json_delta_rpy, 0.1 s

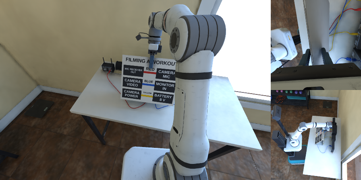R 560 98 1116, -35 4 -94, 93 -10 -35, 34. Base. Camera 2 155 1520, 66 4 -75, 6 -100 0

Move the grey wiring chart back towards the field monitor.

{"arm": {"position": {"x": 5.5, "y": -19.0, "z": -0.8}, "rotation": {"roll": 0.1, "pitch": 0.0, "yaw": 0.3}, "grip": 0.00}}
